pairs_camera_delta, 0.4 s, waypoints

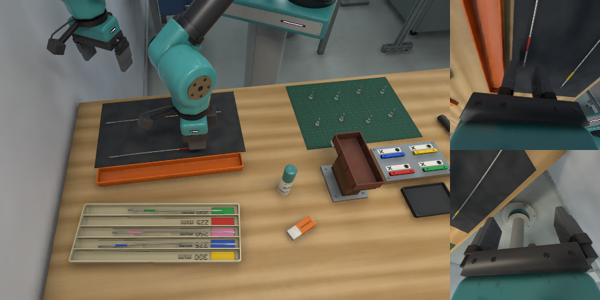R -284 -222 720, 0 56 83, -93 -31 21, 94. L -66 -29 697, 0 56 83, -10 -82 56, 29. Camera 605, 0 -56 -83

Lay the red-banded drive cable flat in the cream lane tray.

L: position x=+0 y=+19 z=+26 rotation rx=+0.0 ry=+0.2 rz=+0.4 grip=-12
